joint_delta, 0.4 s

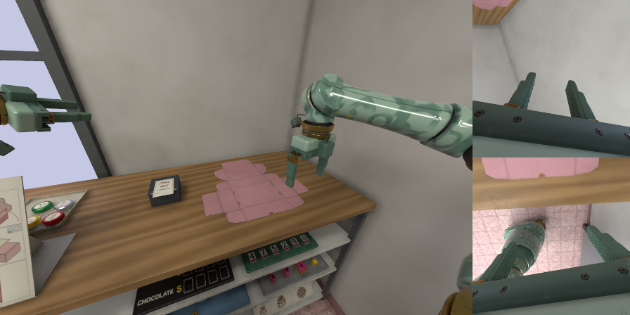R joints 155 72 -125 110 155 -127 80, 413 -393 240, 0 0 -100, 0 -100 0, 110. L joints 101 24 -51 52 119 -59 136, 759 124 408, 62 -76 -19, 75 51 42, 50. Torso joints 268. Base. Camera 176 -44 484, 79 -42 -44, -47 -88 0

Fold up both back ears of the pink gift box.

R500500500500500501500500 L524465446503546364446500
